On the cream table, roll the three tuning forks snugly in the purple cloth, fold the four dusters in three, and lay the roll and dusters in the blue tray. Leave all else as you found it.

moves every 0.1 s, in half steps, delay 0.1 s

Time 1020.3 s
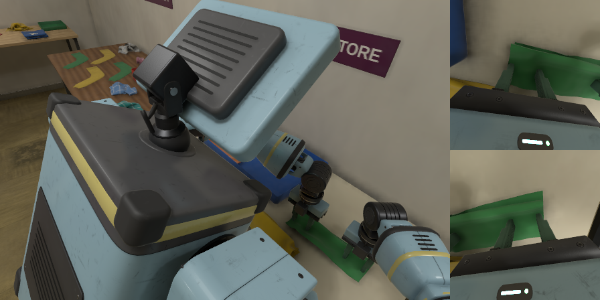C538 R597679344501600499567499426043e586615269 L565679379500600500567500425042e499604413

R497508503501500502495 L502506495498500501494
R496508506 L504506494
R494508507501500502494 L506506493500500500495
L506506493
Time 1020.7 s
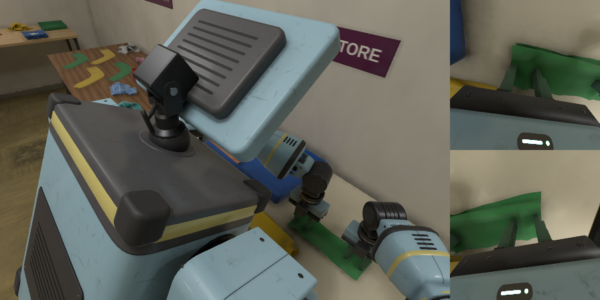C538 R596679344501600499567499425029e586615269 L565679378500600500567500426029e499605412

R495508504501500502495 L504508494500500500495
R493508505 L505506496
R494508507501500502495 L505506496497500499495
R496508506 L504508494
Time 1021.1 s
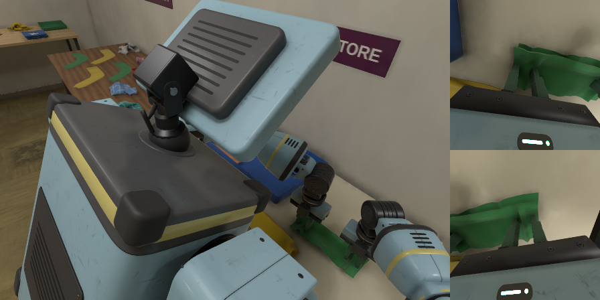C538 R595679345500600499567499425019e586615270 L566679377500600501567501426020e500605410

R495508504501500502495 L504508494500500500495
R493508505 L504506494
R494508507500500500495 L504506494500502500495
L504506494
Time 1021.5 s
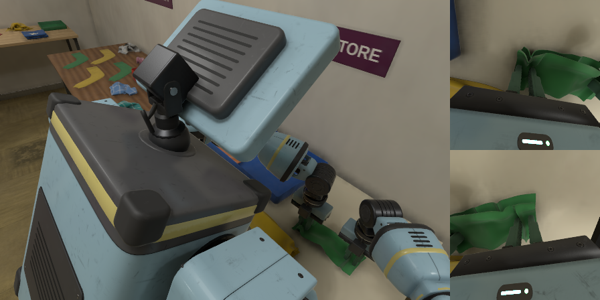C538 R595679346500600499566499425010e586616271 L567679377500600501567501426011e500605409

R495508504501498502497 L504508494497500499497
R495508504 L506506493
R495508504501500502497 L507506495500500500497
R496508506 L505508496
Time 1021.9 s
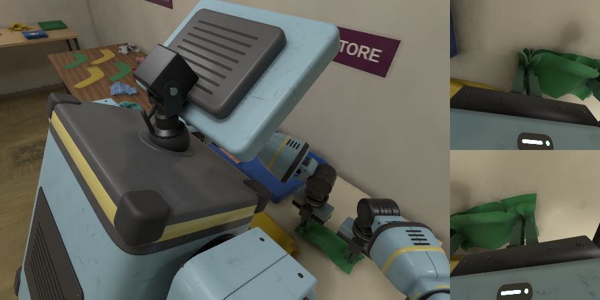C538 R594679347500600500567499426002e586616272 L568679376500600500567500426005e501605408

R497508503 L503508497
hold
L501506497
R498510501500500500504 L501506497498500501504
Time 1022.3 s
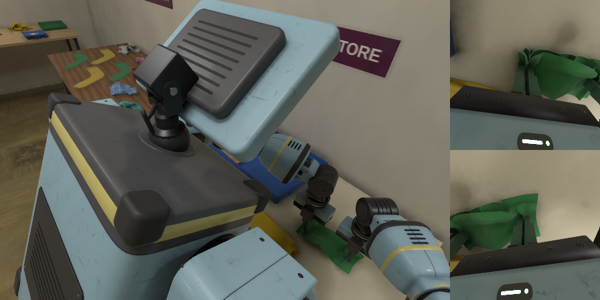C538 R593679347500600499567499425002e586616272 L568679375500600500567500426005e501605407

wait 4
R498508501
hold
R500508500501500502510
R501508497501500502506
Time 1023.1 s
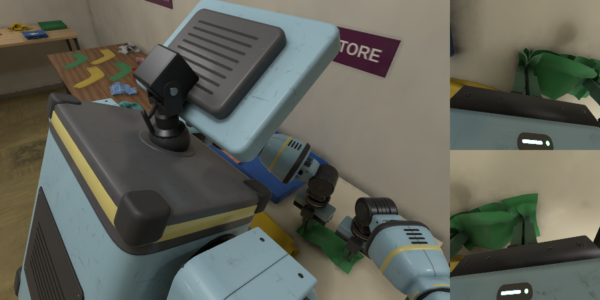C538 R593679347501600499567499425004e586616272 L568679375500600500567500426005e501606407

R503508497501500502507
R506508493
R506508493500500500506
R506508493
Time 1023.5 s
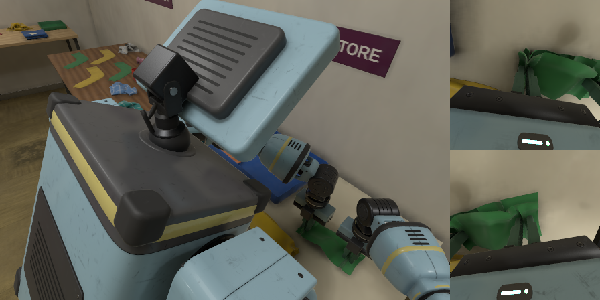C538 R594679347500600500567499426016e586616271 L568679375500600500567500426005e501606407

R506508493500500500506
R506508493
R506508493501500502506
R506508493
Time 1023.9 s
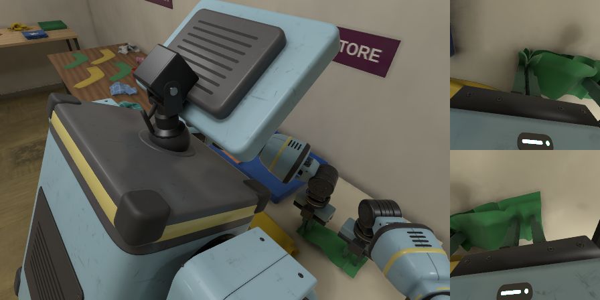C538 R595679346500600500567500426028e586616270 L568679375500600500567500426005e501606407

R505508492498500501506
R505508492
R506508493500500500506
R506508493
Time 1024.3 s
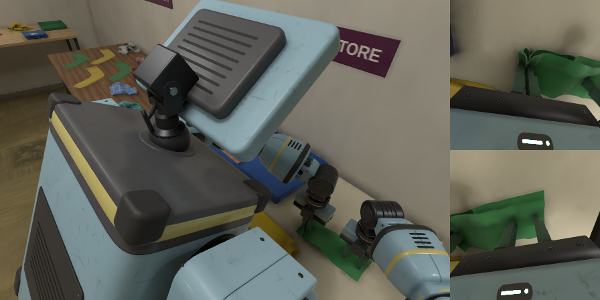C538 R596679345501600499567499426039e586615270 L568679375500600500567500426005e501606407

R506508493501500502506
R506508493
R506508493
hold
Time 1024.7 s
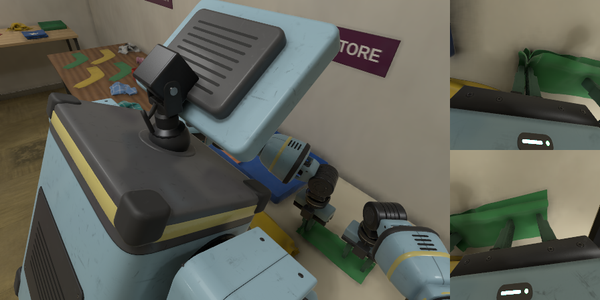C538 R597679344500600500567500426045e586615269 L568679375500600500567500426005e501606407

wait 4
R503510497
R504510494498500501500
R504510494497500499500
hold
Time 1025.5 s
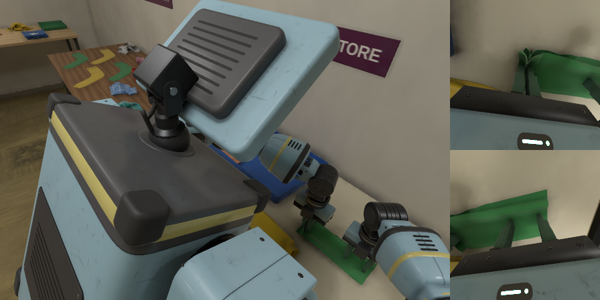C538 R597679343501600499567498426045e586615269 L568679375500600500567500426005e501606407

R502512495
hold
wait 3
R501510497500500500495
hold
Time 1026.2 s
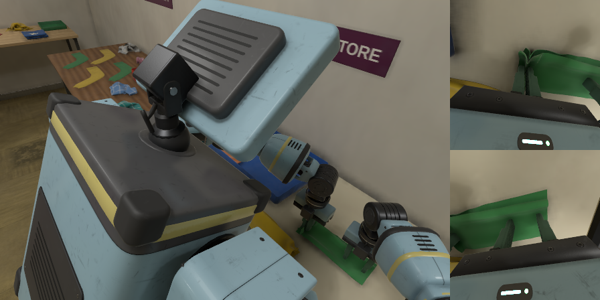C538 R597679343501600499567498426040e586615269 L568679375500600500567500426005e501606407

R498512501501500502494
R496510501
R495510504499500503495
R495512504
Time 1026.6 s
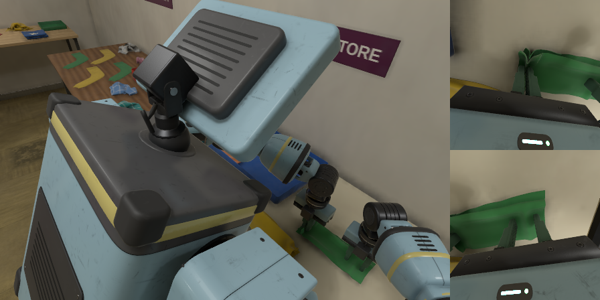C538 R597679344501600499567498426030e586615269 L568679375500600500567500426005e501606407

R495510504500500500495
R495510504
R495510504501500502494
R494510507
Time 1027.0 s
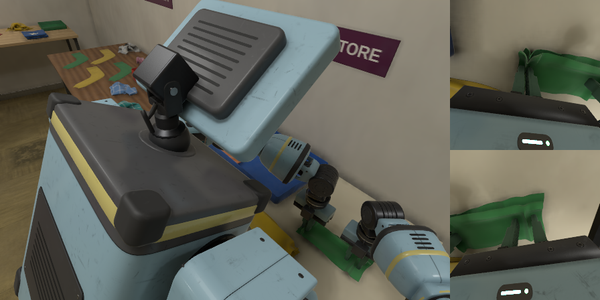C538 R596679344502600499567498426019e586616270 L568679375500600500567500426005e501606407

R493510505501500502495
R493510505
R495510504501500502495
R493510505
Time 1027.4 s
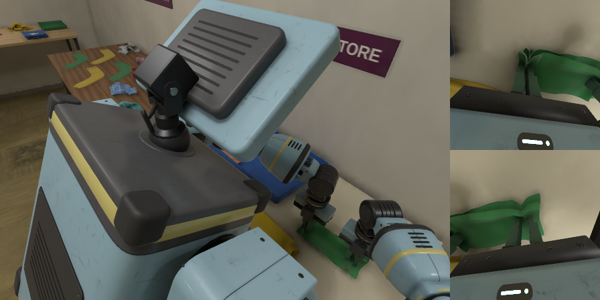C538 R595679345501600499566498425010e586616270 L568679375500600500567500426005e501606407

R493512505501500502497
R494510507
R494510507499500503497
R493510505
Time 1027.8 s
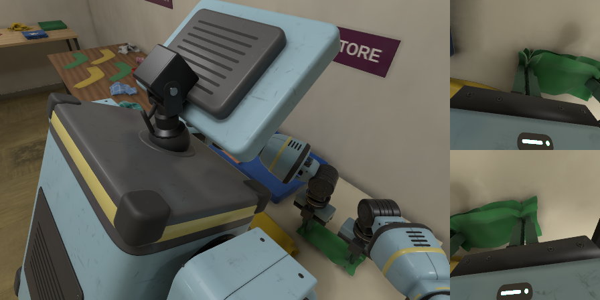C538 R594679346501600499566498425002e586616271 L568679375500600500567500426005e501606407

hold
hold
R498510501
R498512501500500500504
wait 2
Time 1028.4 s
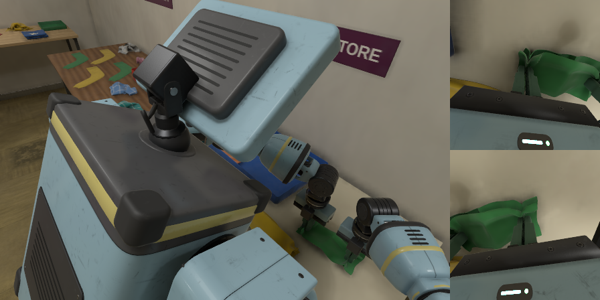C538 R594679347502600499566498425002e586616272 L568679375500600500567500426005e501606407

R498510501501498502500
hold
hold
R496504501504500505500 L502500499497500497500
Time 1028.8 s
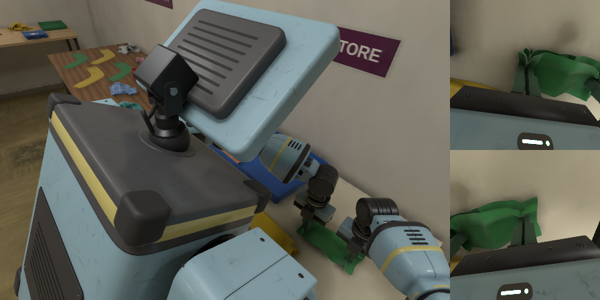C538 R594679347502600499567498426002e586616272 L568679375500600500567500426005e501606407

R496496501507500508500 L501494497493500494500
R497488503510500509500 L501486497493500492500
R497482503510500509500 L503480497490500491500
R496480501510500509500 L503482497491502493500
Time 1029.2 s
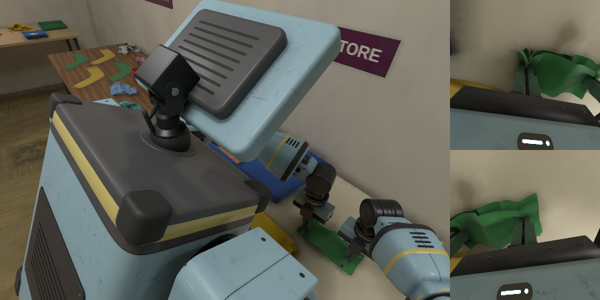C538 R593677347496600504567505426002e586616269 L569677375505600495567494426005e499605412

R498486501507500508500 L502486499493500494500
R500492500
hold
L500500500
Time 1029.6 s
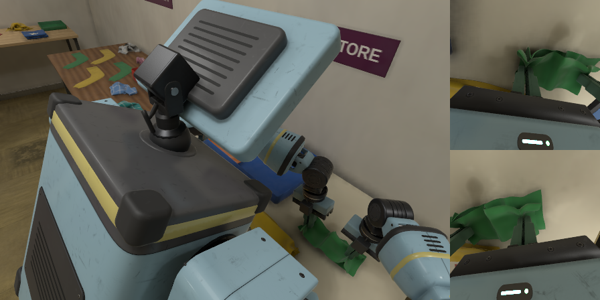C538 R593675347492599508566511426002e586615267 L569674374508599491566488426005e498604415

hold
R500502500
R500506500497502497500 L500504500497500499500
R502510499493502494500 L498510501497500497500
R502512499493500492500 L496514501496502495500
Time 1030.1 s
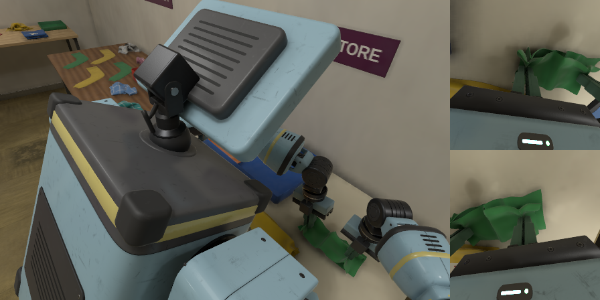C538 R593676347494600506566508425002e586616268 L569675374509599490566487426005e498605415

R503514497492500490500 L497514503494502496500
R503512497491500493500 L499514503495500498500
R502510499493500494500 L498512501497500497500
R502506499496500495500
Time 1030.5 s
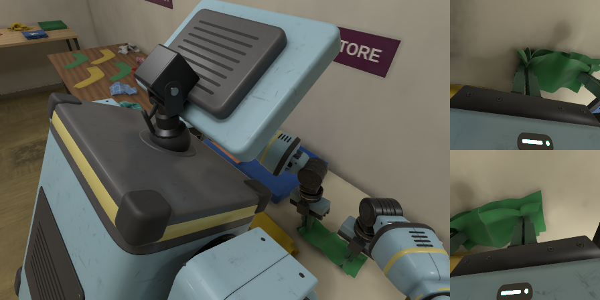C538 R594678347500600500566500425002e586616271 L569678375512598487565483426005e496607418

hold
hold
hold
R500504500
R500506500
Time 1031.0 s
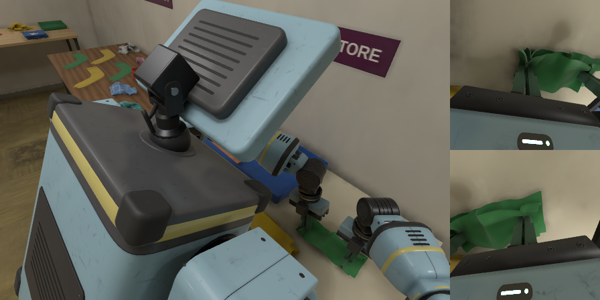C538 R594679347501600499566499425002e586616271 L568678375512598487565482426005e496607418

R500508500
R500508500
R500510500
R500510500501500502510
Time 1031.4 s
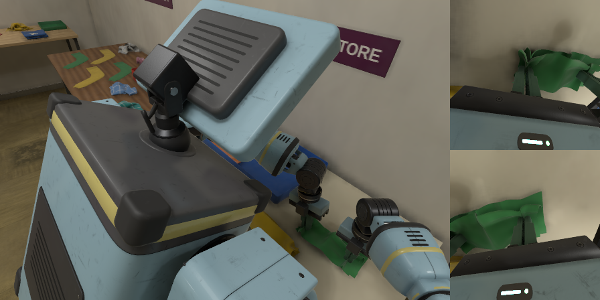C538 R594679347501600499566499425002e586617271 L568678375512598487565482426005e496607418

R501504497501500502506
R502500495498500501503
R504502494
R505504496500500500506
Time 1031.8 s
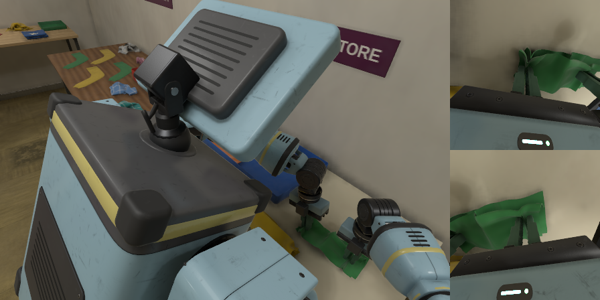C538 R594679346501600499566499425010e586617271 L568678375512598487565482426005e496607418

R504506494
R506506493500500500505
R506506493
R506508493500500500506
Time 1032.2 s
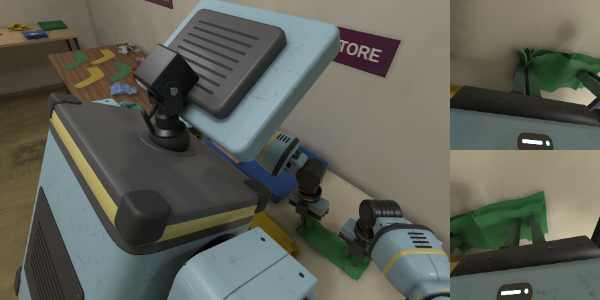C538 R595679345501600499566499425021e586617270 L568678375512598487565482426005e496607418

R504508494
R504506494500500500506
R504506494
R506508493500500500506
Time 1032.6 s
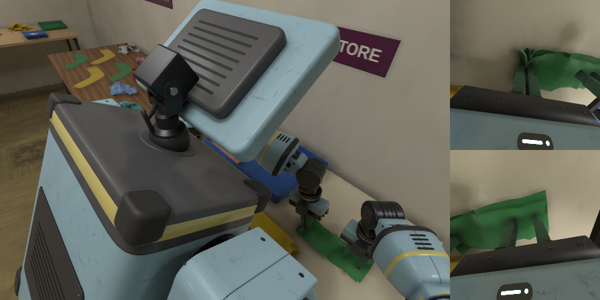C538 R596679344501600500566499425032e586616269 L568678375512598487565482426005e496607418

R506508493
R505506492500500500506
R505506492
R504508494
